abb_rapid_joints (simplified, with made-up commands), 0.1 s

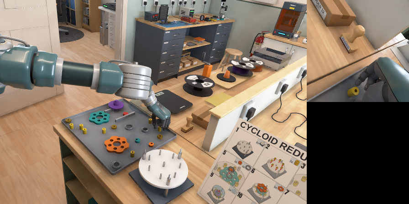R joints 82 35 -113 77 -128 76 -62, 629 -252 26, 0 -1 -100, 50 -86 1, 14, tips 15 26 125, 15 67 125, 6 44 75, -10 40 66, -21 39 60. Torso joints 774. Base. Camera -46 -775 659, 65 56 -51, 70 -70 12
MoveAbsJ [82.0,35.0,-113.3,77.4,-128.3,75.7,-62.0], v10, fine, tool0;
g_MoveTo 14.4;
Set_thumb [15.2,26.2,124.7];
Set_index [15.2,67.4,125.3];
Set_middle [6.1,43.8,74.6];
Set_ring [-9.9,40.1,66.3];
Set_little [-21.0,38.6,59.5];
Set_torso [774.3];
Set_base [0.0,0.0,0.0];

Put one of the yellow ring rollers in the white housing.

g_MoveTo 5.1;
Set_thumb [15.2,33.2,124.7];
Set_index [15.2,62.4,125.3];
Set_middle [5.9,43.9,74.1];
Set_ring [-9.9,40.1,66.1];
Set_little [-21.2,38.6,59.1];
